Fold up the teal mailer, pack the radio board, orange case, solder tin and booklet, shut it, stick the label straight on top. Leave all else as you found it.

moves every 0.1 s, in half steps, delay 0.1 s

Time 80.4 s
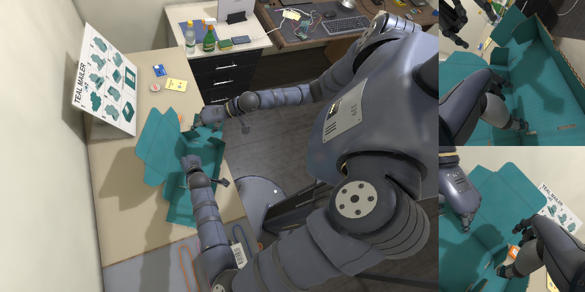C563 R504694358473596497406472482051t515502625i515592626m506544575r490540566l478539560e616660391 L494717321477597502505503400050t516499626i517410628m506456574r490460566l479461560e522641227

R489516468509450493500t500497500i500503500 L499470427516450488500t500482500i500514500m500500497r500500497l500500498
R491526470509450493500 L503472430516448488500t501466498i501529497l501500497
R495534471513452494500t500495500i500505500 L509474433514448490500t500504499i500485497m500500501r500500501l500500501
R498542475515462496500i500503500 L515480442511448492500i499482496
R499546480514472498500t500495500i500505500 L522488451511446496500t499509500i499482500m500500501r500499501l500500501
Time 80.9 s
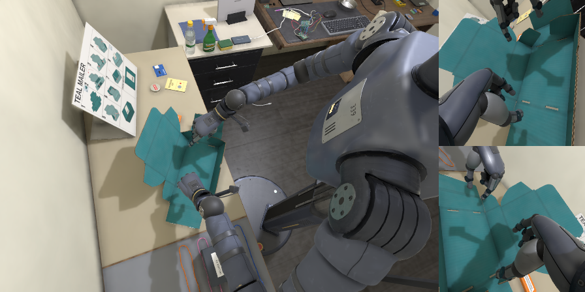C563 R502700349480598497423483439058t515497625i515597626m506544575r490540566l478539560e599652407 L495708302486599507553513416030t516483625i516420628m506457573r490460565l479461558e542640209

R499548482514474500500 L528498462509444497500t500508499i500492498m500500501r500500501l500500501
R499548484516474501500t500495499i500505499 L533504473506444499500t500499500i500501500l501500500
R498548486516476501500t500497499 L538508480506444501500t500492500i500511500m500500498r500500498l501500498
R499548484514476500500t500496499i500504499 L539512484504444503500t500504499i500499499m500500501r500499500l501500500
R499552484514478500500t500497499 L536526488502448502500t500506499i500497499m500500501
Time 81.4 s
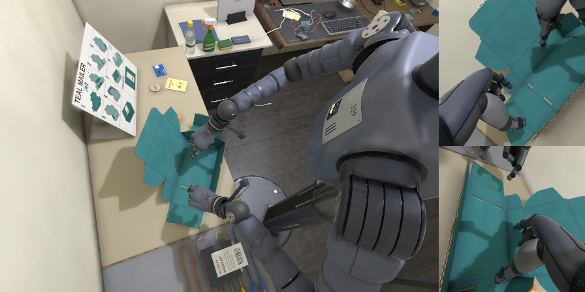C563 R502714345480598507440493420067t515491624i515603625m506544575r490540566l478539560e589650406 L504708293484598507588518456039t515489625i515415627m506456573r490460565l479461558e577649213

R499556484514480502500 L534540491502456502500r500500501l500500501
R500560490508486501500 L523550496502474500500t500504500r500500501e556508557
R501560496504494501500 L508552499e500506514
R503552496502498500500 L498532500500498500500e484504497
R505542497 L498510502e492502499
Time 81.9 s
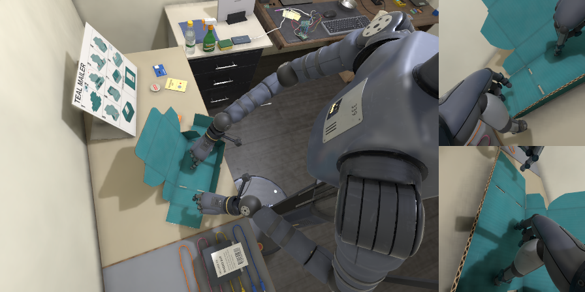C563 R501729342477597513451500413071t515488623i515604624m506544575r490540566l478539560e582651400 L510719291481598504596519481051t515498624i515409626m506457575r490460566l479461559e598653230

R510534502 L502502502
Rt502504502i503504499
Rt505505502i506504499
Rt506505502
Rt507506502i507504499
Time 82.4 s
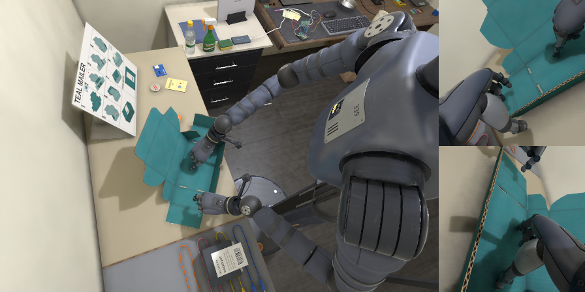C563 R501730341475596512451499413074t511485621i511603624m506544575r490540566l478539560e582651399 L510719291481598504596520481051t515498624i515408626m506457575r490460566l479461559e597653230

Rt507506503i507505499 L496502499
Rt507507503i508506499 L494502499
Rt507507503 L490504498
Rt507508503i508505499
Rt508508503i508503499 L494502501
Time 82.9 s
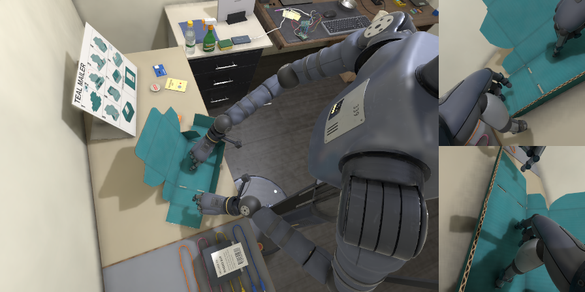C563 R501730342475596513451499413075t513486622i514607623m506544575r490540566l478539560e582651399 L509720291481598504596520481051t515498624i515408626m506457575r490460566l479461559e596653230

Rt508508503
Rt509509503i507502500
Ri507502500 L487500504
Rt509511503i506502500 L462496508
Rt509511503i506501500 L441494515498492498500
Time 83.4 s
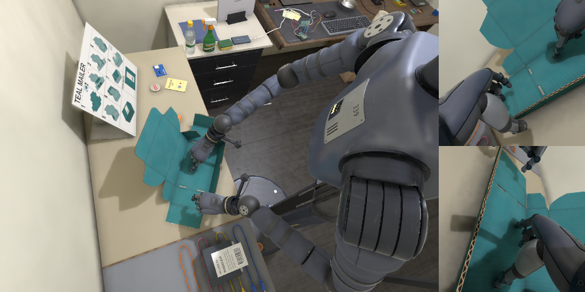C563 R501730342476596513451499413075t514485622i516607623m506544575r490540566l478539560e582651399 L508719291481598504596519481051t515498624i515408626m506457575r490460566l479461559e596653230

Rt509512503 L433498524499474494500e453534551
Ri506500501 L441502537499462492500e449536569
Rt510513504i506499501 L458508550499458494500e451532577
L478512559499464496500e456524570
Rt509513504i505498501 L498514561500478498500t502499500e461514544
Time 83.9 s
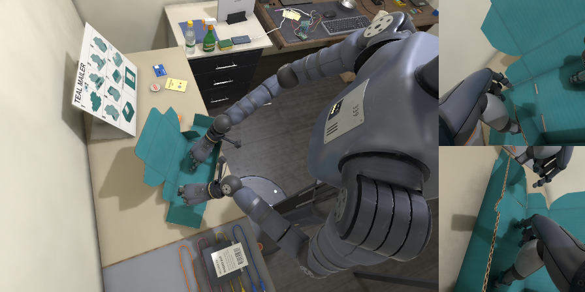C563 R501730342476596513451500413075t515485622i516608623m506544575r490540566l478539560e582652399 L495720302486599498598515511051t513499624i515408626m506457575r490460566l479461559e580663247

Rt509514504 L506510541500490498500t503502500i500497500e462506512
Rt509515504i505497501 L494502499e463500476
Ri505497502 L480492462505504497500t502507500i500494500e467492442
Rt508515504i504496502 L470486445513514492500t501507500e469480414
Rt508516504 L465486440522522487500t500505500e464468397
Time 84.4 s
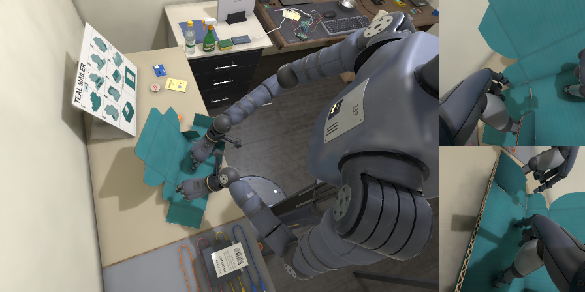C563 R501729342476596513451500413075t515486622i516608623m506544575r490540566l478539560e582652399 L493719302487599501598512513058t516503624i515403626m506457575r490460566l479461559e572663243

Ri504495502 L463484441527528486500t499501500
Rt508517504 L460488449527530486500t499502500i500497500
Ri505494503 L452502460524530488500
Rt507518505i504494503 L448518473522526491500t500503500i500497500
Ri504493503 L454532495515520494500t500501500
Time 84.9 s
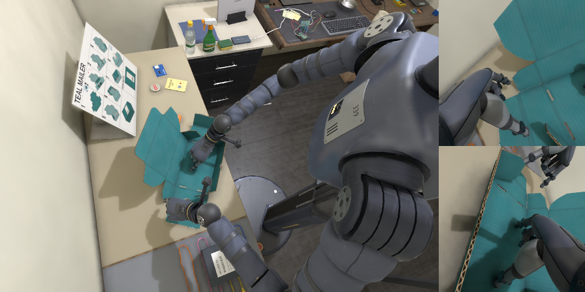C563 R501730342476596513451500413075t514485622i515608623m506544575r490540566l478539560e582651399 L483717289502597525599501488065t515508624i515399625m506457575r490460566l479461559e559651216

Rt507519505 L470536513509516497500
Ri504493503 L491532529504512499500
L512520528500512500500
L530500513496520501500
Rt508520505 L549488508490524500500i505501501
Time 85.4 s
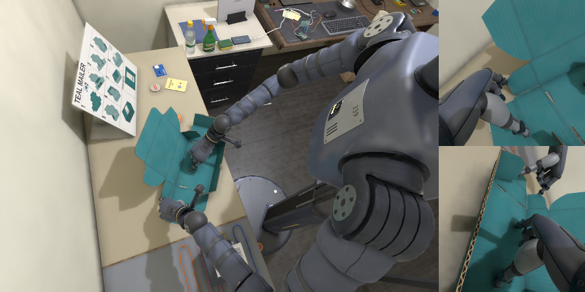C563 R501730342476596513451499413075t514486622i515607623m506544575r490540566l478539560e582652399 L480723291506596529597501475067t515508624i510396624m506457575r490460566l479461559e549648215

Ri505493503 L560488520481518503500i506502502
Ri505493503 L559496536477508504500i507502502
Rt508521505 L546516552473492506500i508501501
Ri505492503 L531530562471480505500e544562592
Ri505492503 L520530564477478504500i503500500
